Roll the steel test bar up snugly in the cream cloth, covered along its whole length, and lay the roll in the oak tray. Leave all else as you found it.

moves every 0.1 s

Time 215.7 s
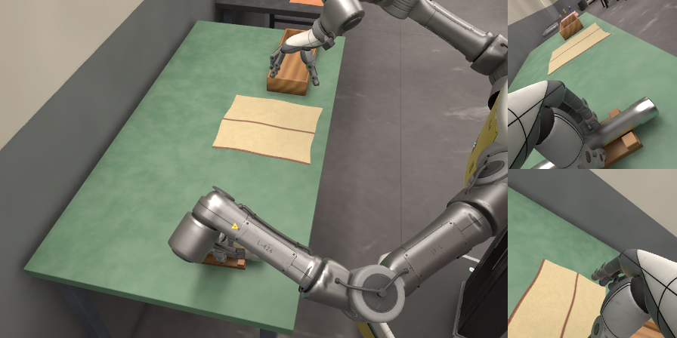C545 R528665508500600500410500544104t509490633i525612635m507613635r489613631e607631562 L483714399506600502485503401022t515470633i525432635m507432635r489431631e556681353

L502498501t503469489r500505499
Lt503469488
L502496500t503469488
L502494500t503469488r500505498
L502490501t503468488
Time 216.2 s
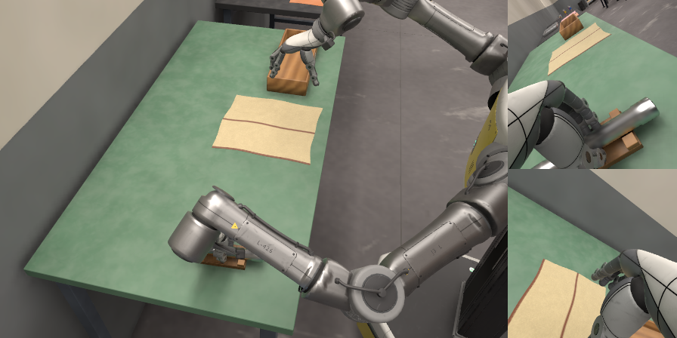C545 R528665508500600500410500544104t509490633i525612635m507613635r489613631e607631562 L483714399506600502485503401022t515470633i525433635m507432635r489431631e556681353

L502482501500500502500t503468488
L503475501499500503500t503468488
L503467504498501504500t503468488
L503465508498501504500t503468488r500504499e496484504
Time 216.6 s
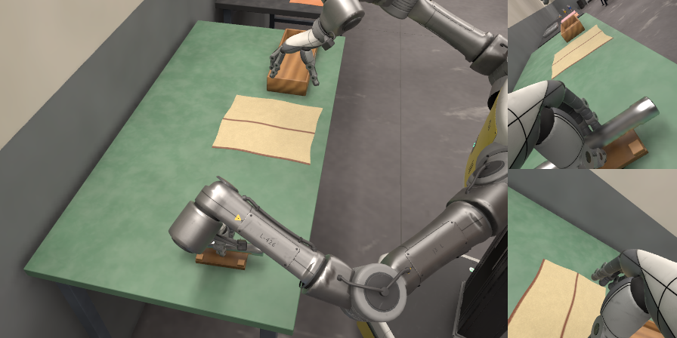C545 R528665508500600500410500544104t509490633i525612635m507613635r489613631e607630562 L484706399503600501485501401022t515470634i525433635m507432635r489431631e556678353

L503466514499500503500t503468488
L503470518t503468488
L503475518t503468488r500505498
L503482514t503468488
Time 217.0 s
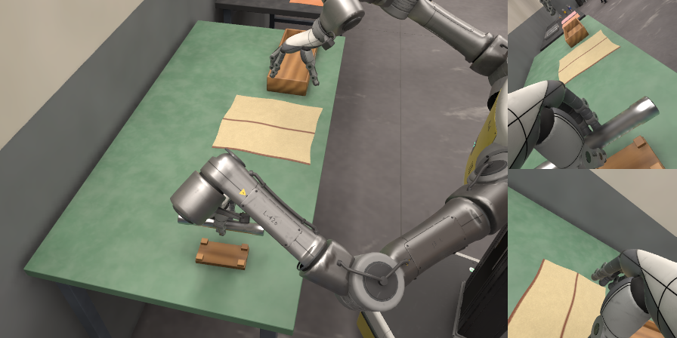C545 R528665508500600500410500544104t509490633i525612635m507613635r489613631e607631562 L484695406500600500485500401022t515470634i525433635m507432635r489431631e554673355

L503488508t503468488
L502493503t503468488
Lt503468488r500504499
Lt503468488
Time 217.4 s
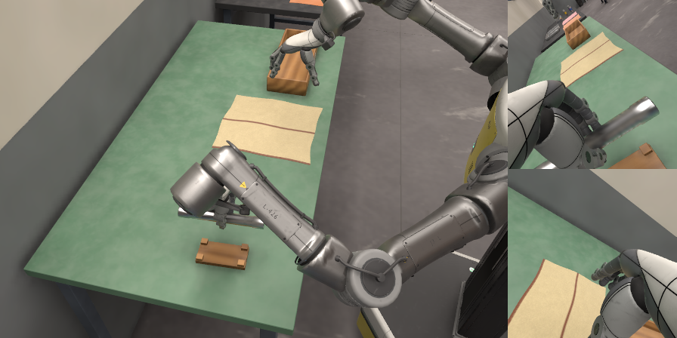C545 R528665508500600500410500544104t509490633i525612635m507613635r489613631e607631562 L484693408501600500485500401022t515470634i525433635m507432635r489431631e553672356

L503496502500499501500t503468488
L503496510500494501500t503468488r500505498
L504495518500487501500t503468488
L505495523500484500500t503468488
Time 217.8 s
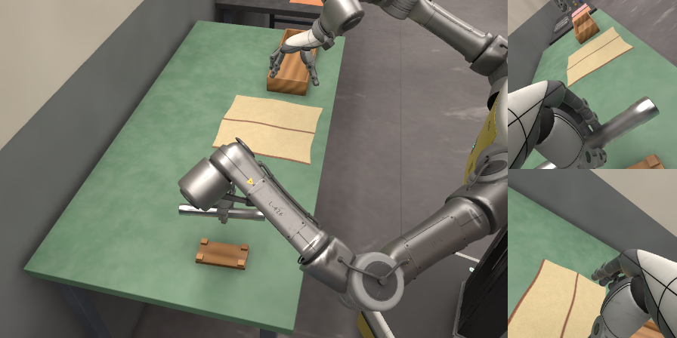C545 R528665508500600500410500544104t509490633i525612635m507613635r489613631e607631562 L484693413500600500497500400022t515470634i525433635m507432635r489431631e554673355

L505496524500482500500t503468488
L505496525501482501500t503468488
L505496525501482501500t503468488
L505496524500482501500t503468488
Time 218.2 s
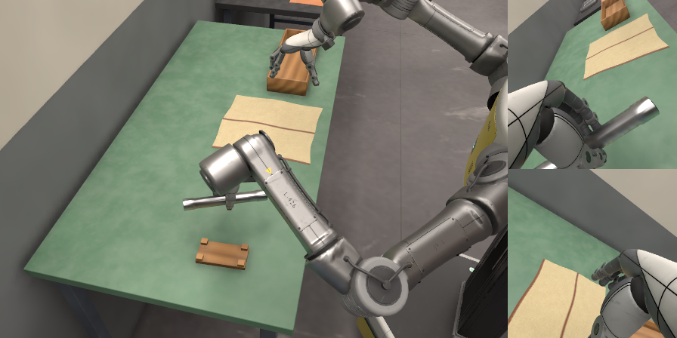C545 R528665508500600500410500544104t509490633i525612635m507613635r489613631e607631562 L485693423500600500523500403022t515470634i525433635m507432635r489431631e556674353

L504496524500482501500t503468488
L504496525501482501500t503468488
L504495525501482501500t503468488
L505496525501483501500t503468488
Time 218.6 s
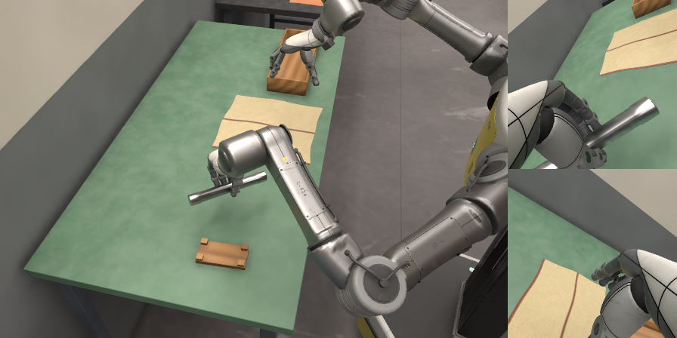C545 R528665508500600500410500544104t509490633i525612635m507613635r489613631e607631562 L486693433500600500547500412022t515470634i525433635m507432635r489431631e555674353

L505495525500483501500t503468488
L505496525500482500500t503468488
L504496525500482500500t503468488
L504496524500482501500t503468488
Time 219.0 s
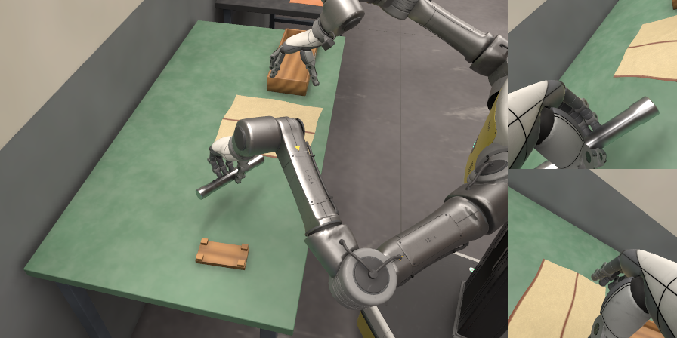C545 R528665508500600500410500544104t509490633i525612635m507613635r489613631e607631562 L487693443501600500569500427022t515470634i525433635m507432635r489431631e552675358

L505496524500483501500t503468488
L505496524500483501500t503468488
L505496525500483501500t503468488
L504495523500484501500t503468488
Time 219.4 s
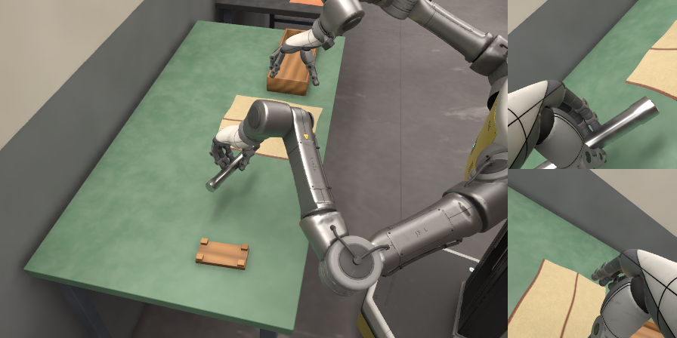C545 R528665508500600500410500544104t509490633i525612635m507613635r489613631e607631562 L488693453500600500585500447022t515470634i525433635m507432635r489431631e548677365

L504496520500486500500t503468488e490500522
L503496512500492500500t503468488e494500514
Lt503468488e497500507
Lt503468488
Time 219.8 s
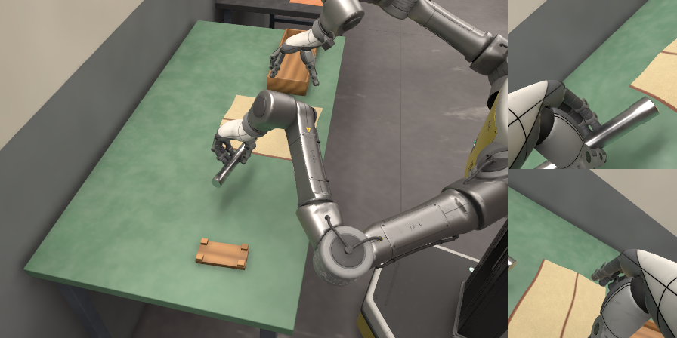C545 R528665508500600500410500544104t509490633i525612635m507613635r489613631e607631562 L488693457500600501590500456022t515471634i525433635m507432635r489431631e546677371

Lt503468488
Lt503468488 B500499501
Lt503468488 B503492507
Lt503468488 B508478518
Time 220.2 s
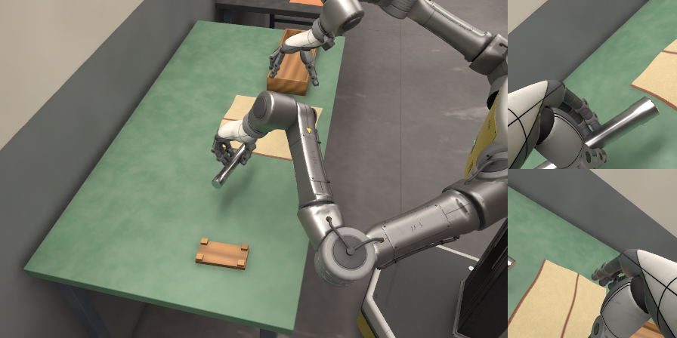C545 R527665507500600500409500542104t509490633i525612635m507613635r489613631e607631562 L489693456500600501590500457022t515471634i525433635m507432635r489431631e546677371

Lt503468488 B514464530
Lt503468488r501504499 B518454539
Lt503468488 B520448543
L502496499499499500500t503468488 B520448543
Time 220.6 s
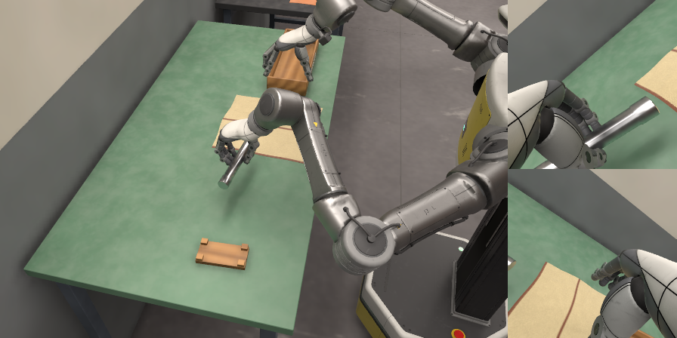C545 R524665511500600500406501533104t509490633i525612635m507613635r489613631e597631574 L490693457500600500594500466022t515470634i525433635m507432635r489431631e556677377

Lt503468488 B517454539
Lt503468488 B513465530
Lt503468488 B508478518
Lt503468488
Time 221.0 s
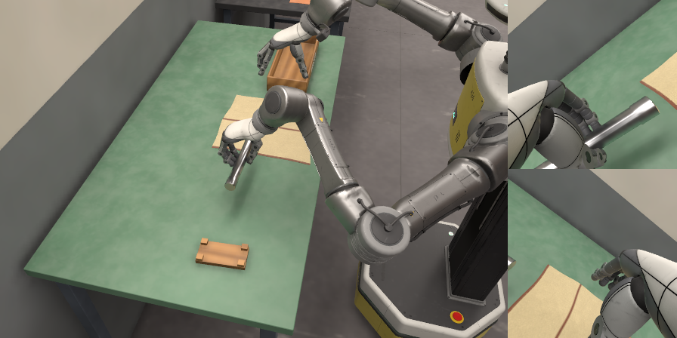C545 R520665514500600500403501525104t509490633i525612635m507613635r489613631e587631582 L492693457500600500597500475022t515470634i525433635m507432635r489431631e565677383

Lt503468488
Lt503468488
Lt503468488
Lt503468488
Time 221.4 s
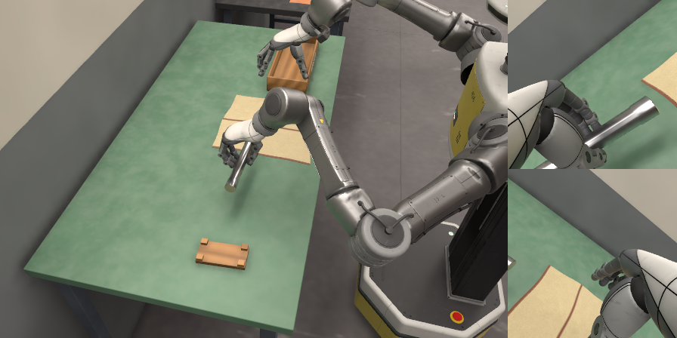C545 R520665513500600500403500525104t509490633i525612635m507613635r489613631e587631582 L492693456500600500597500475022t515470634i525433635m507432635r489431631e565677383

Lt503468488
Lt503468488
Lt503468488
Lt503468488
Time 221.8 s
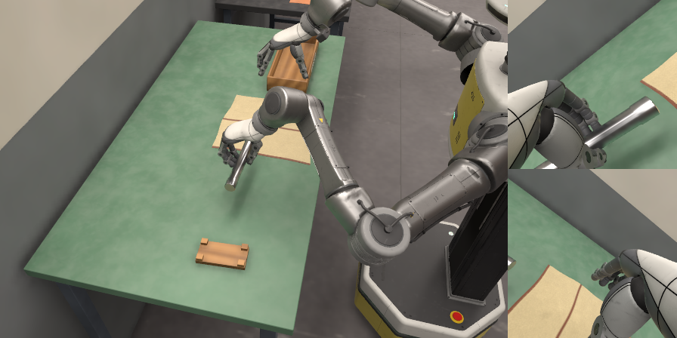C545 R520665513500600500403500525104t509490633i525612635m507613635r489613631e587631582 L492693456500600500597500475022t515470634i525433635m507432635r489431631e565677383

Lt503468488
R503499502t500501500i500499500m500499500r500499500 L502496502t503468488i497517494
R507502508t500503501r500498500 L506497510t503468488
R511506516t500510502i500494501m500496500r500495500 L512498520t503468488
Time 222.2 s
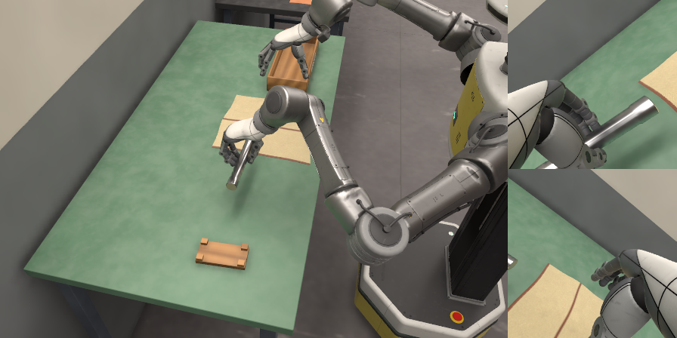C545 R522666515500600500403500525103t509492634i525611635m507612635r489611631e588631583 L493693458500600500597500475022t515470634i524433635m507432635r489431631e565677384

R514508522500500501500t501503500i500497500m500498500r500498500 L518499533t503468487i498518493
R516508524t500502499i500497500m500495500r500496500 L522499543t503468487
R517509524t499498500m500499500r500496500 L524500547t503468487
R517509523500500500500t500510501i500493501m500496500r500494500 L525501549t503468488
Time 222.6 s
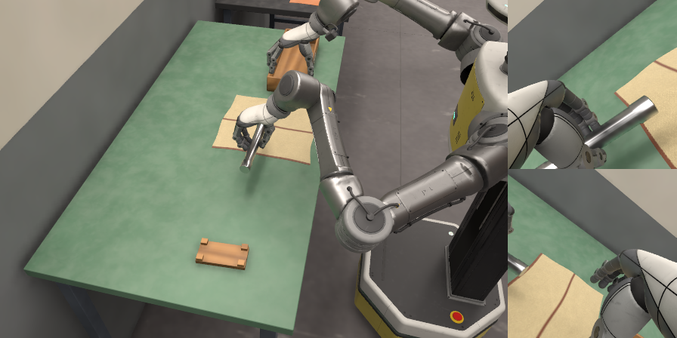C545 R528670525499600500403499525095t510495634i525606635m506608635r489606631e592633594 L502695476500600500597500475022t515470633i524433635m507432635r489431631e560680392

R517509522t501503500i500497500r500499500 L526502550t503468488
R516509523500500501500t500501499i500496500m500495500r500497500 L526501550t503468487
R516509523t500499499i500497500m500495500r500495500 L527501551t503468487
R516509523t500502500i500496500m500495500 L527501550t503468487
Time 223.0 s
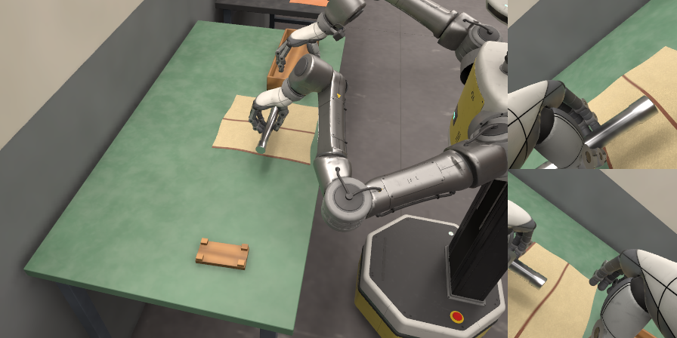C545 R534674534498600500403498525084t510500634i525600636m506602635r489601631e597636604 L512697497500600500597500475022t515470633i524433635m507432635r489431631e553682408

R516509523501500500500t501504500i500497500m500495500r500495500 L526501550t503468487e489500541
R517509523i500497500m500495500r500495500 L525502549t503468488e490488538
R517509523t501503500i500497500m500495500r500495500 L523507544t503468488e493490533
R516509522500500500500t501503500i500497500m500495500r500496500 L520513537t503468488e496501531
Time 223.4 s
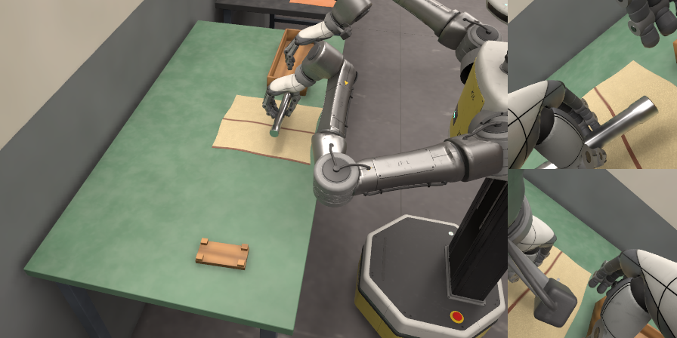C545 R540679544497600501403497525075t511504634i525596636m506595635r489594631e604638614 L521701517500600499597500475022t515470633i524433635m507432635r489431631e549680425

R515509522t501503500i500497500m500495500r500496500 L513522523t503468487e500514519
R515509522500500500500t501504500i500497500m500495500r500496500 L506528509t503468487e502517505
R516509521t501504500i500496500m500495500r500495500 L502526500t503468488e503516497
R516509520501500501500t501505500i500495500m500495500r500495500 L502520498t503468488m499511495e503514497
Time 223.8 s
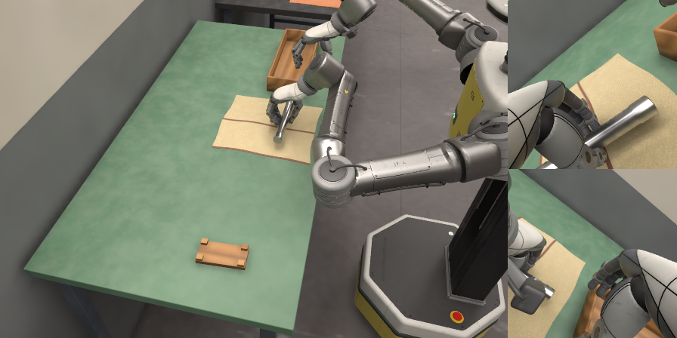C545 R546683554496600501403496525065t512509634i525591636m506589635r489589631e612641623 L523713521500600500597500475022t515470633i524433635m507432635r490431631e549686429

R516509521t501504500m500495500r500495500 L501513499t503468488e502509498
R516509522t501505500i500496500m500495500r500496500 L501509500t503468487
R515509522t501504500i500496500m500496500r500496500 L501503500t503468487r499505499
R514508520t501504500i500495500m500496500r500496500 Lt503468488
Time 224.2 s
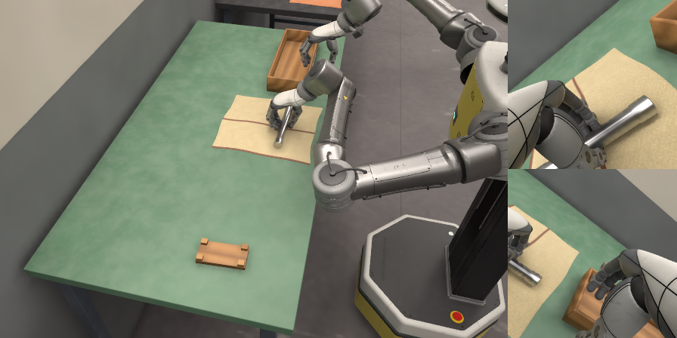C545 R552687563495600501403495524054t513515634i525586636m506583635r489583631e622643631 L523717522500600500597500475022t515470633i524433635m506432635r489431631e550689428

R512506516500500501500t501504500i500495500 Lt503468488
R510504511t501504500i500495500 Lt503468488r500505498
R506502506t501504500 L501497498t503468488
Rt500506499i500496499m500498499 Lt503468488
